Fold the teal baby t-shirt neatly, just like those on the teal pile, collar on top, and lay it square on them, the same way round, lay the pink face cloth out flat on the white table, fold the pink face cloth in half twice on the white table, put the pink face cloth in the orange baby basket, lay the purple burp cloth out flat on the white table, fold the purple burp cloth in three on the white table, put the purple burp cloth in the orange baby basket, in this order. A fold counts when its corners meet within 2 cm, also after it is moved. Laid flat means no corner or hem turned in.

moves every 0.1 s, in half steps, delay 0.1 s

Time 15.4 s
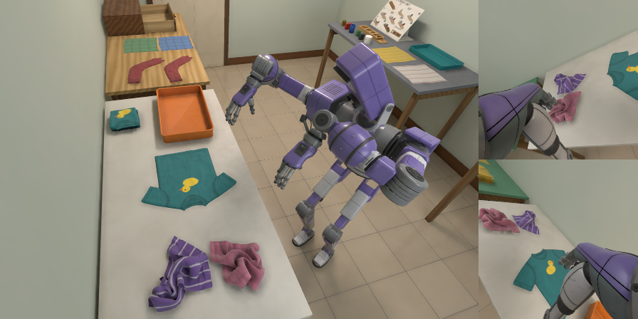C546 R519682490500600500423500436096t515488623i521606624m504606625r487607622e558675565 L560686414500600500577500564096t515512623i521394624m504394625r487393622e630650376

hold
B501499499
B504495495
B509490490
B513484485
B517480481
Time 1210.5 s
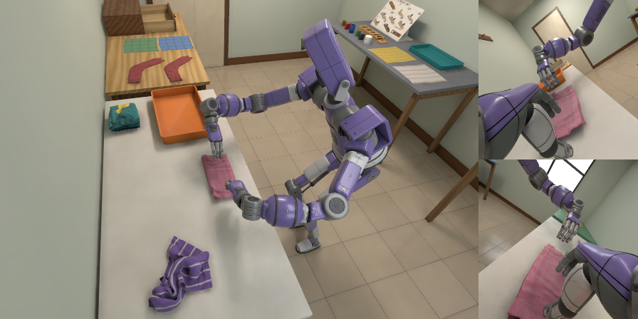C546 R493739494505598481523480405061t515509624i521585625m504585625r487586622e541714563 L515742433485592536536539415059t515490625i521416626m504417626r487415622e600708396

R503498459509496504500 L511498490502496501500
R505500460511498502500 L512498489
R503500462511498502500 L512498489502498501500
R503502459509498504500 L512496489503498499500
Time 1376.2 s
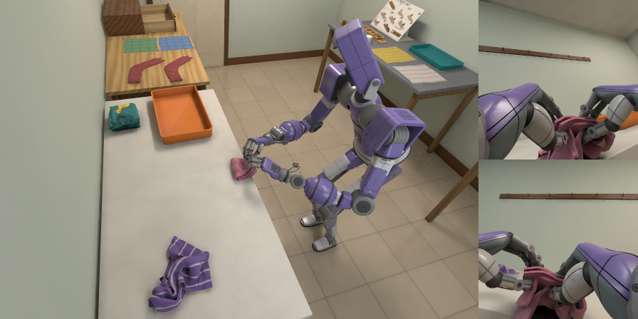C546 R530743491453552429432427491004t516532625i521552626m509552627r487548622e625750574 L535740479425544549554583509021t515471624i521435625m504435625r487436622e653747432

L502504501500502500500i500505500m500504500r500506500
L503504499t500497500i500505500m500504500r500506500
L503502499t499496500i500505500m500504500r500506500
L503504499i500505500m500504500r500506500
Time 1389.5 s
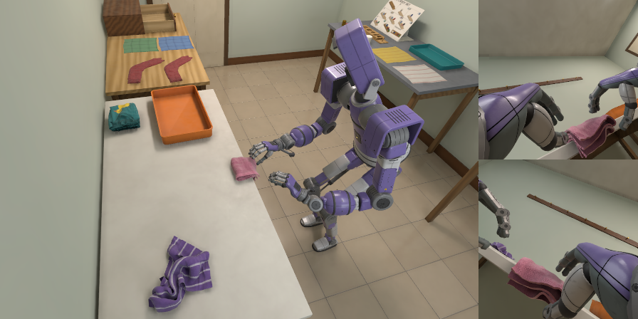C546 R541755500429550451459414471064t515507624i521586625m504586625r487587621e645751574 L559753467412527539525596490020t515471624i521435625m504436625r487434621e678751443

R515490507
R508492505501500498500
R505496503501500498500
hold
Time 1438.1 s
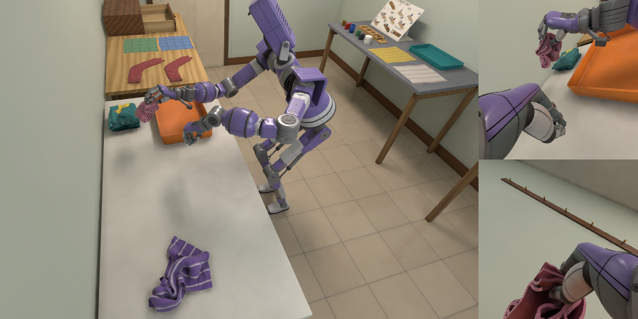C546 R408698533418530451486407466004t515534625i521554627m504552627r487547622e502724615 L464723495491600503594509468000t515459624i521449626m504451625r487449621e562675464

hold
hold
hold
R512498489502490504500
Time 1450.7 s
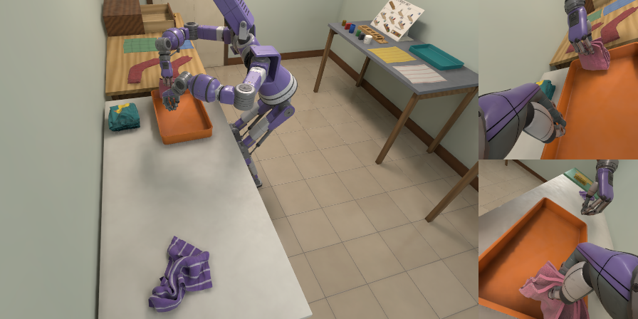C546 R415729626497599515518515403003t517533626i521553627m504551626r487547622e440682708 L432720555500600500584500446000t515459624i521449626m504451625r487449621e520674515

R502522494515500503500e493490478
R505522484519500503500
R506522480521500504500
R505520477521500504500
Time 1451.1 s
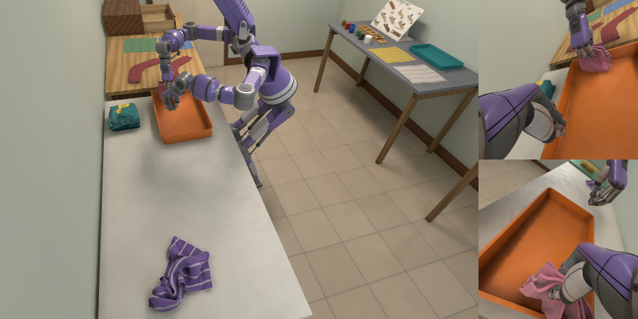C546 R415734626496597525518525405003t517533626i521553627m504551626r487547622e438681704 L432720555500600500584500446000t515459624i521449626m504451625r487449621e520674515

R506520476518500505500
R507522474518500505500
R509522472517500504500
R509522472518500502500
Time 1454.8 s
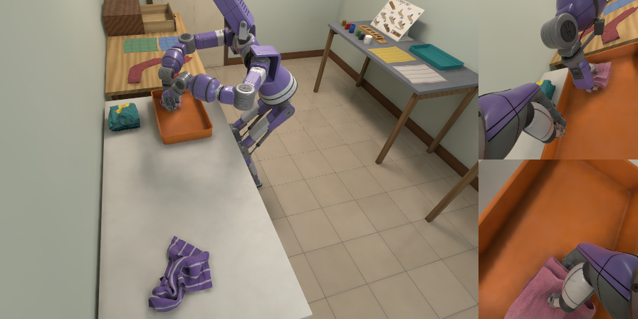C546 R420750609488576564514565426030t515524624i521570624m504569624r487566621e438683665 L432720555500600500584500446000t515459624i521449626m504451625r487449621e520674515

Rt500501501i500497501
Rm500499500
Rt500501500
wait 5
R502500494497500501500
R504500491496502499500
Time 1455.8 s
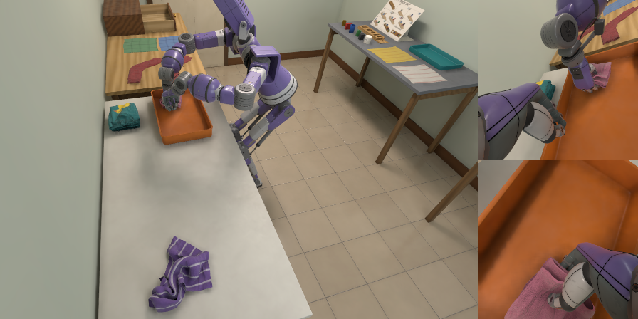C546 R420750609488576564514565426027t515526624i521568626m504568625r487568621e438683665 L432720555500600500584500446000t515459624i521449626m504451625r487449621e520674515

R506500483491502499500e500496500
R508500477487500498500
R509500472482500498500
R509502472482500495500
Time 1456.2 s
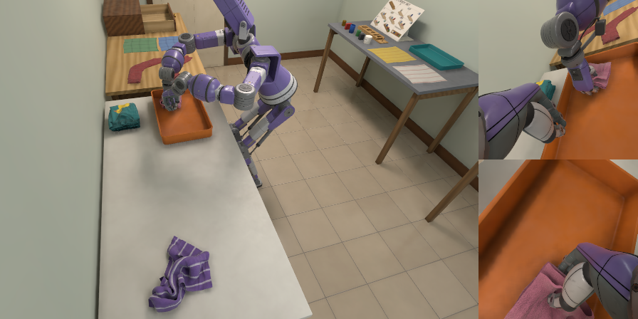C546 R421750605489579560514561422027t515526624i521568625m504568625r487568621e438683665 L432720555500600500584500446000t515459624i521449626m504451625r487449621e520674515

R507500471482500495500
R506498473481500497500
R508500477482500498500
R506500480485500497500
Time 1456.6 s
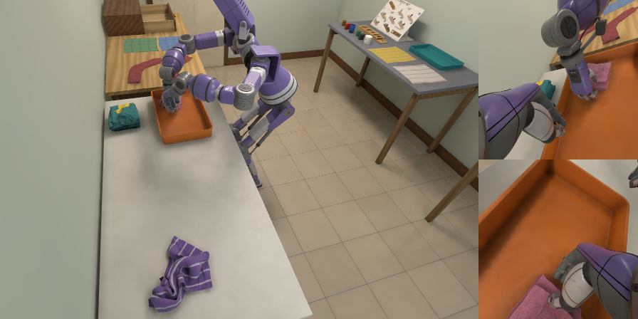C546 R423750599491587549516549415027t515526624i521568625m504568625r487568621e438685666 L432720555500600500584500446000t515459624i521449626m504451625r487449621e520674515

R505500484489500498500
R503500488491500499500
hold
hold
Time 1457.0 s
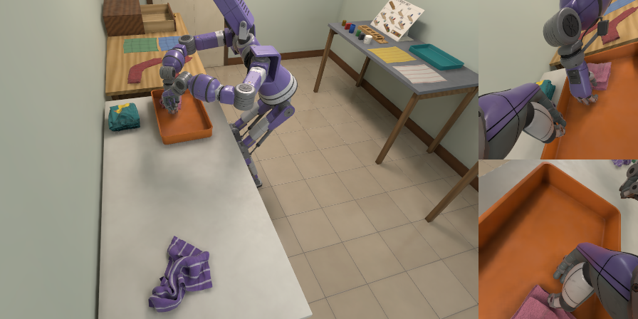C546 R424750595492591541516542411027t515526624i521568625m504568625r487568621e438687667 L432720555500600500584500446000t515459624i521449626m504451625r487449621e520674515

hold
R501496503498502499500
R499490504494506498500
R498484506491510499500
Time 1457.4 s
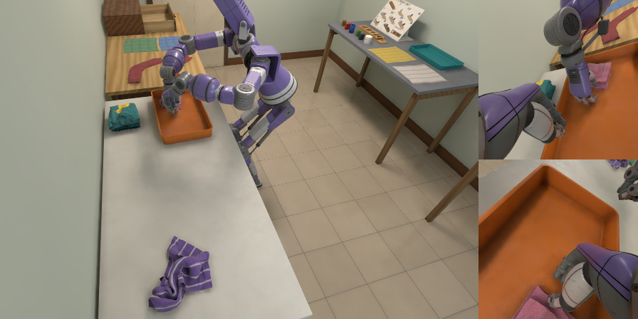C546 R424750595493592540516540410027t515526624i521568625m504568625r487568621e438687668 L432720555500600500584500446000t515459624i521449626m504451625r487449621e520674515

R498482511489514498500
R498482513489516498500
R499484516487518498500e494492542
R500488519487520498500
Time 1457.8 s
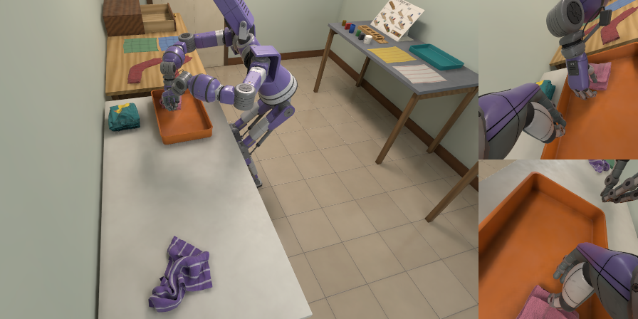C546 R424746597498594533506533406027t515526624i521568625m504568625r487568621e437686674 L432720555500600500584500446000t515459624i521449626m504451625r487449621e520674515

R501492520488520500500
R500494522490520501500
R501496524490520501500
R501498524490520501500
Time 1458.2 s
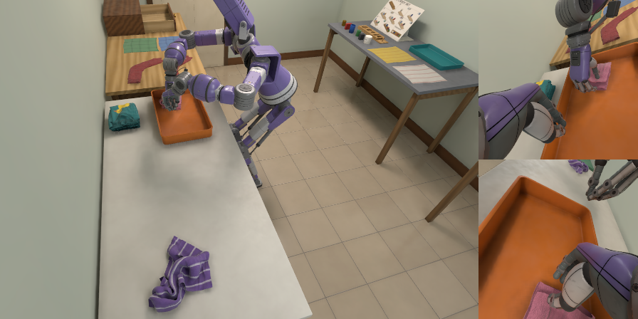C546 R424744601502597525492525403027t515526624i521568625m504568625r487568621e436686684 L432720555500600500584500446000t515459624i521449626m504451625r487449621e520674515

R502498523493518500500
R501498517496514499500
R502500511497508501500
R501502506497504501500
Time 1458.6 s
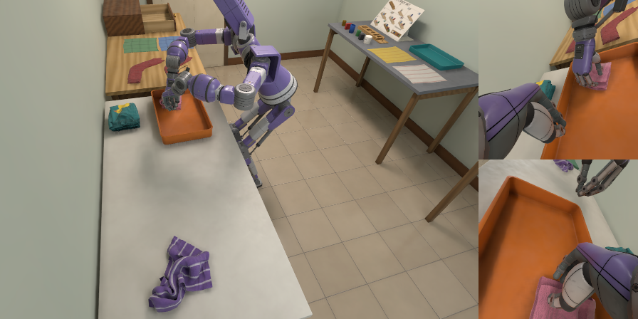C546 R424744605504598519481520404027t515526624i521568625m504568625r487568621e437686692 L432720555500600500584500446000t515459624i521449626m504451625r487449621e520674515

hold
R500500500
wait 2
R500502500
R500504500
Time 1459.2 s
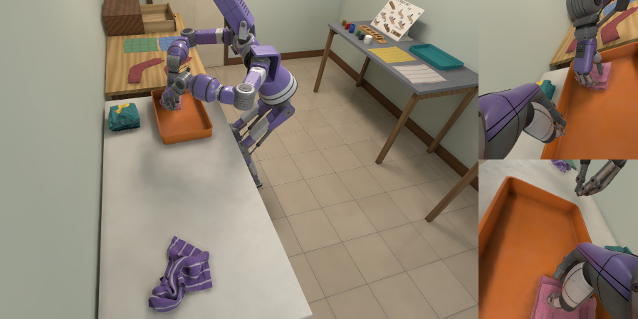C546 R425744605504598518480519404027t515526624i521568625m504568625r487568621e437686693 L432720555500600500584500446000t515459624i521449626m504451625r487449621e520674515

R500508500
R500510500
R500512500
R500512500
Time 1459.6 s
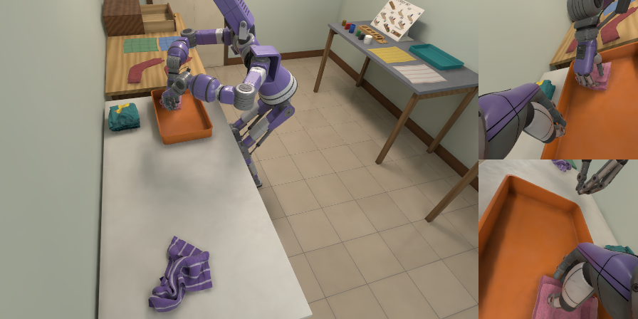C546 R425746605504598518480519404027t515526624i521568625m504568625r487568621e437687693 L432720555500600500584500446000t515459624i521449626m504451625r487449621e520674515

R500512500
R500512500
R500512500
R500512500
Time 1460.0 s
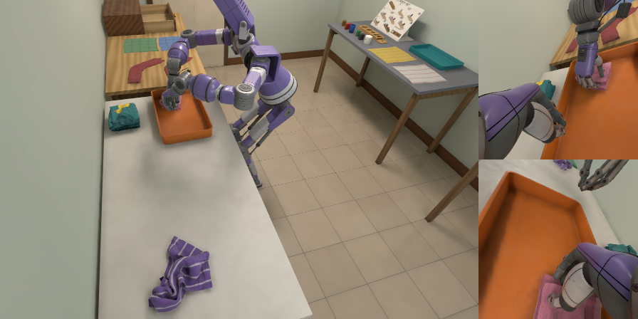C546 R425748605504598518480519404027t515526624i521568625m504568625r487568621e437688693 L432720555500600500584500446000t515459624i521449626m504451625r487449621e520674515

R500510500
R500508500
R500500500
hold
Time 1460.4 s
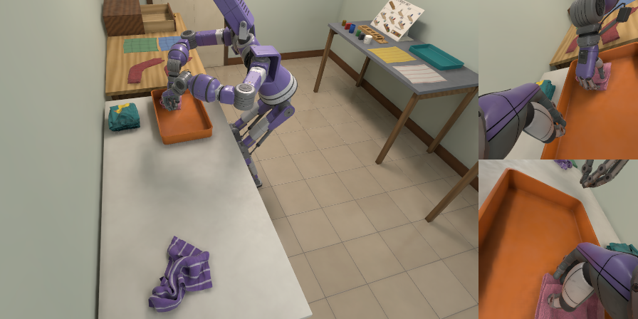C546 R425750605504598518480519404027t515525624i521568625m504568625r487568621e437690693 L432720555500600500584500446000t515459624i521449626m504451625r487449621e520674515

R500498500
Rt501501500
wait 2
Rt501507500
Rt501514500
hold
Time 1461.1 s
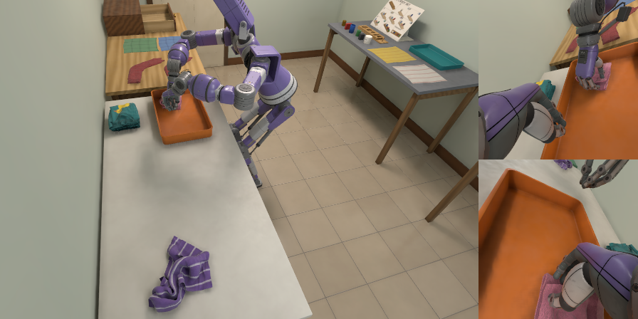C546 R425749605504598518480519404026t515526625i521568625m504568625r487568621e437689693 L432720555500600500584500446000t515459624i521449626m504451625r487449621e520674515

hold
hold
hold
hold
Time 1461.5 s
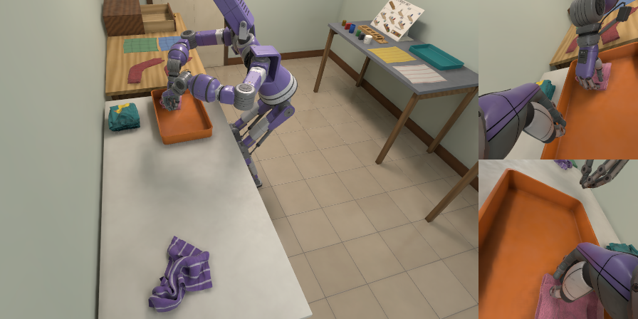C546 R425750605504598518480519404014t516538625i521568625m504568625r487568621e437689693 L432720555500600500584500446000t515459624i521449626m504451625r487449621e520674515

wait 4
R500502500
hold
hold
hold
Rt499487500
hold
Rt499486500
Rt499490500
hold
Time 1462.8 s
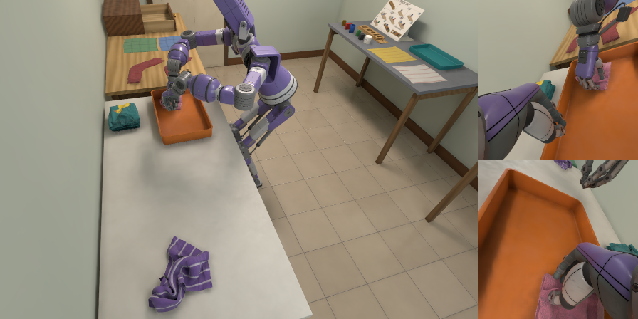C546 R425750605504598518480519404025t515528625i521568625m504568625r487568621e437689693 L432720555500600500584500446000t515459624i521449626m504451625r487449621e520674515

hold
hold
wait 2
R499500502497500501500
R501500503492500502500
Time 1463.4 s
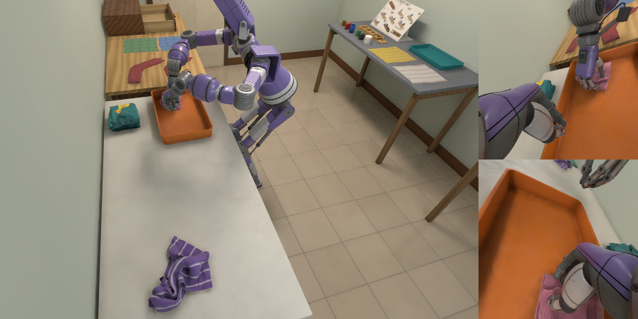C546 R425750605504598518480519404030t515522625i521568625m504568625r487568621e437689693 L432720555500600500584500446000t515459624i521449626m504451625r487449621e520674515

R499500504489500502500
R501502503486500503500
R501504503488500504500
R501504503489500502500
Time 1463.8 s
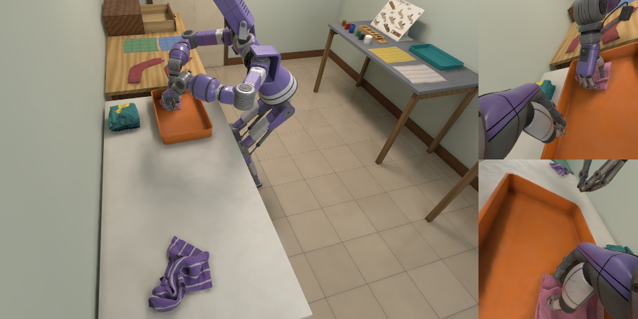C546 R425749605502599511480512403030t515522625i521568625m504567625r487568621e438691697 L432720555500600500584500446000t515459624i521449626m504451625r487449621e520674515

hold
hold
hold
hold
hold
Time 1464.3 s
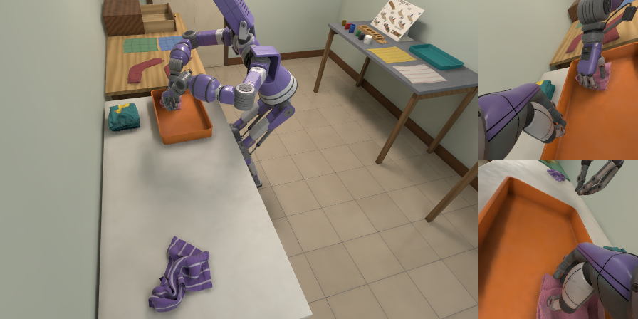C546 R425750606501600507480507402031t515522625i521568625m504567625r487568621e439692699 L432720555500600500584500446000t515459624i521449626m504451625r487449621e520674515

R499500502494500501500
R501500503492500502500
R501502503492500502500
R499504502493498500500
R500504500
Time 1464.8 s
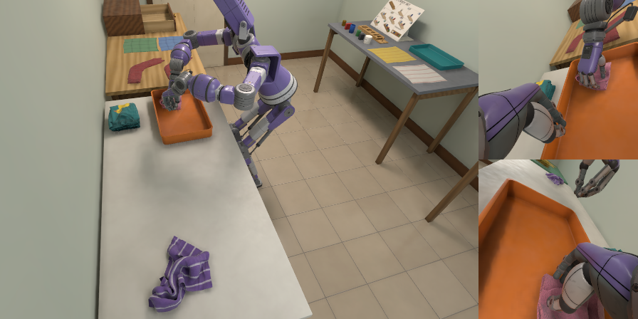C546 R425750606500600502480502402031t514522625i521568625m504567625r487568621e440693702 L432720555500600500584500446000t515459624i521449626m504451625r487449621e520674515

R500504500497500501500
hold
hold
hold
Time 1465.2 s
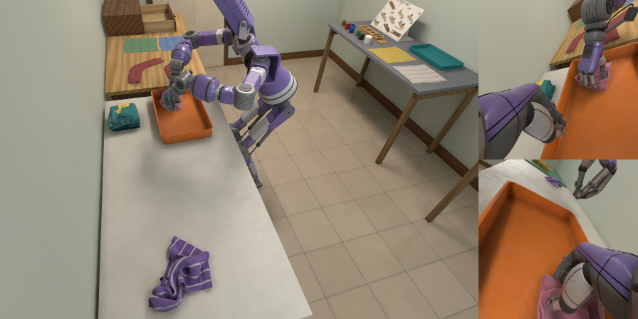C546 R425750606500600500480500402031t515521625i521568625m504567625r487568621e440694702 L432720555500600500584500446000t515459624i521449626m504451625r487449621e520674515

Rt501515500
Rt501516500
Rt502517499
Rt502515498
R500502500
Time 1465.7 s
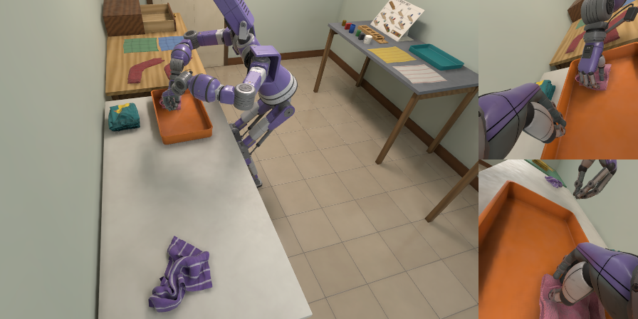C546 R425750606500600500480500402019t516534625i521568625m504568625r487568621e440694703 L432720555500600500584500446000t515459624i521449626m504451625r487449621e520674515

hold
hold
hold
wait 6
R499500497508500498500
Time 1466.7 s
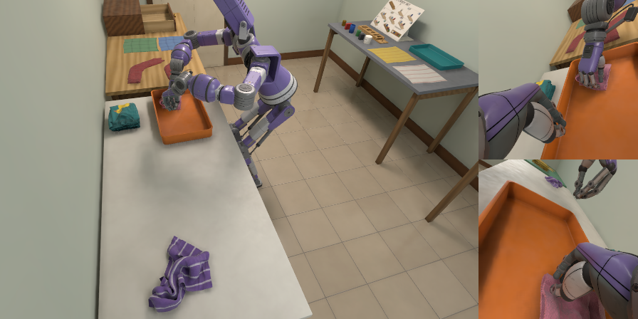C546 R425750606500600500480500402011t517541624i521568625m504568625r487568621e440694703 L432720555500600500584500446000t515459624i521449626m504451625r487449621e520674515

R499498494517500496500
R498496492525500495500
R498496492532500495500
R498496492536500492500
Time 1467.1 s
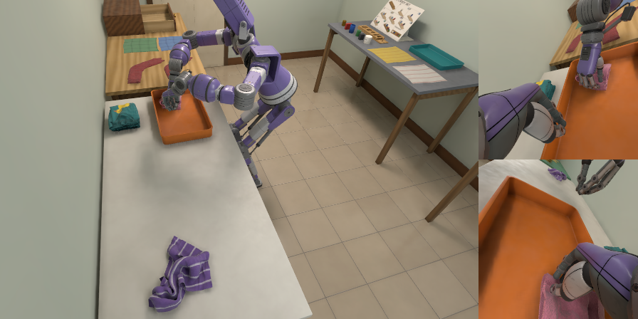C546 R425750605502599510480511403011t517542624i521568625m504568625r487568621e438691697 L432720555500600500584500446000t515459624i521449626m504451625r487449621e520674515

R498498492536500492500
R500498493529500495500
R499498494521500497500
R499498497511500498500
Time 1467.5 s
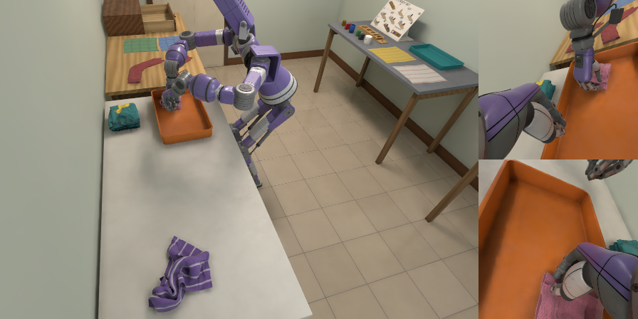C546 R424749605507594534481535408010t517543624i521568626m504568625r487568621e436687684 L432720555500600500584500446000t515459624i521449626m504451625r487449621e520674515

hold
hold
Rt499494501
Rt499486501
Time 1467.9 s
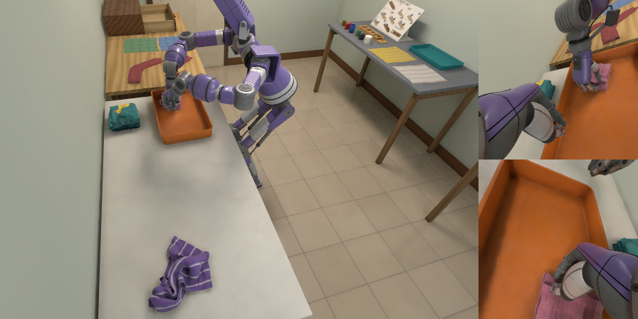C546 R424748604508592538482539410010t517543624i521568626m504568625r487568621e436686681 L432720555500600500584500446000t515459624i521449626m504451625r487449621e520674515

Rt499486501
Rt498485500
hold
Rt499494500
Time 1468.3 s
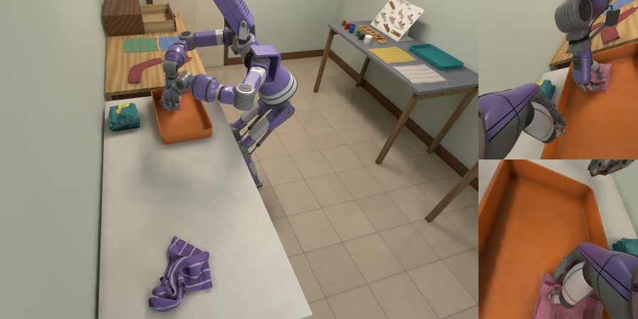C546 R424748604508592538482539410024t516528625i521568626m504568625r487568621e436686681 L432720555500600500584500446000t515459624i521449626m504451625r487449621e520674515

hold
hold
hold
R501502503496500502500
R501502503491500503500
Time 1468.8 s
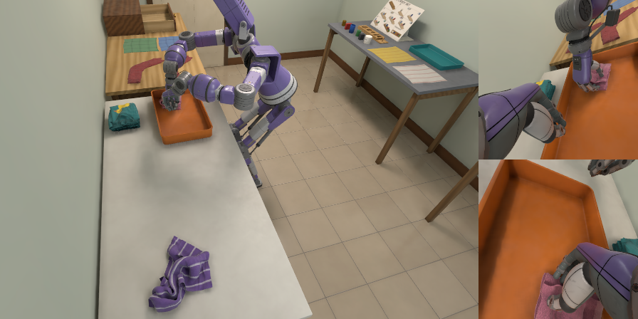C546 R424748604508592538482539410030t515523625i521568626m504568625r487568621e436686681 L432720555500600500584500446000t515459624i521449626m504451625r487449621e520674515

R502502504484500502500e501502532
R501504506481500504500
R501506506475500505500
R503508507471500505500
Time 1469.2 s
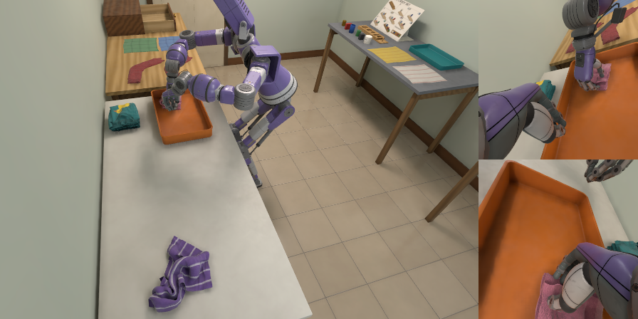C546 R425749605505596527481528406030t515523625i521568625m504568625r487568621e436687687 L432720555500600500584500446000t515459624i521449626m504451625r487449621e520674515

R500506507468500505500
R500506507470500506500
R502506508472500506500
R501506506475500505500
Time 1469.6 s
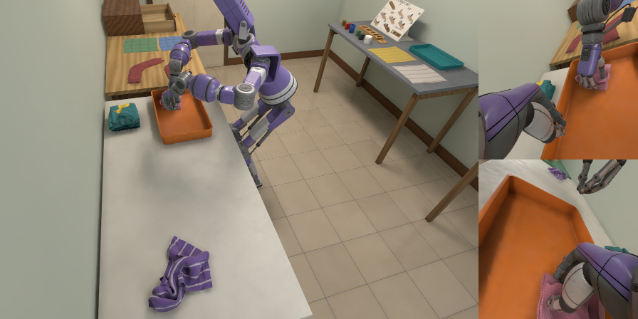C546 R425750606501600506480506402031t514522625i521568625m504567625r487568621e439692698 L432720555500600500584500446000t515459624i521449626m504451625r487449621e520674515

R499508504482500502500
R501510503487500501500
hold
hold
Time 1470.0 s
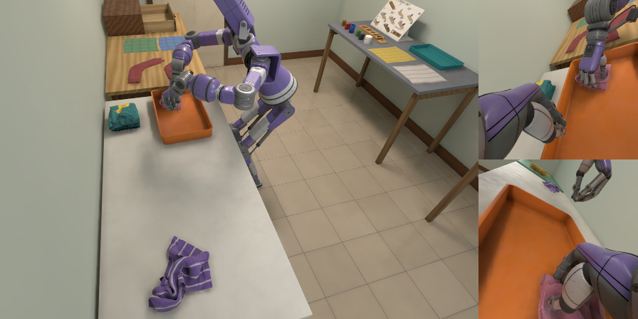C546 R425750606498600494480494402031t514521625i521568625m504567625r487568621e441695705 L432720555500600500584500446000t515459624i521449626m504451625r487449621e520674515

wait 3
Rt502515500
hold
Rt502515500
hold
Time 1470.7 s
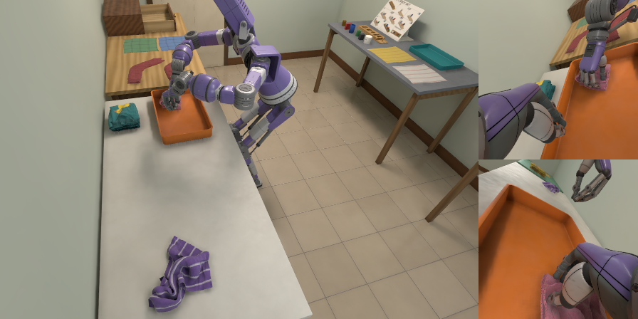C546 R425750606499600494480494402025t514528626i521568625m504568625r487568621e442695706 L432720555500600500584500446000t515459624i521449626m504451625r487449621e520674515

hold
hold
hold
hold
hold
R499506497
hold
R499506497
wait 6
R498498499
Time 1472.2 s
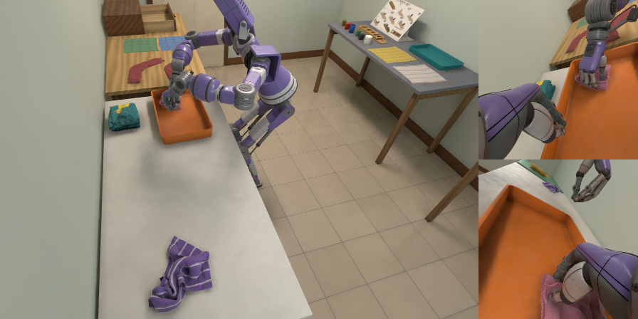C546 R425750606499600494480494402022t514531626i521568625m504568625r487568621e442695706 L432720555500600500584500446000t515459624i521449626m504451625r487449621e520674515

R499490497503502499500
R499482497
R499478497506500499500
R497474501506500499500
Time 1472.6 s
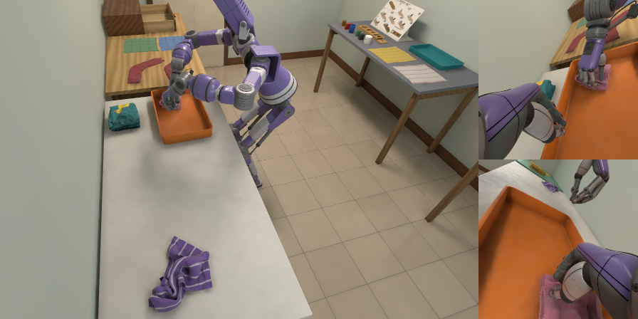C546 R425747606499600495479495402016t516537625i521568625m504568625r487568621e441694705 L432720555500600500584500446000t515459624i521449626m504451625r487449621e520674515

R497472501506500499500e493476493
R496472502e493476496
R496476502503500499500
hold
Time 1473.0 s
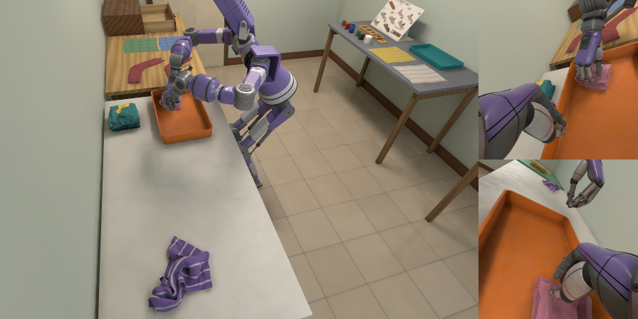C546 R424742606499600499479499402015t516537625i521568625m504568625r487568621e440690704 L432720555500600500584500446000t515459624i521449626m504451625r487449621e520674515

hold
hold
R500500500t499489500
Rt499485500
Rt498479501
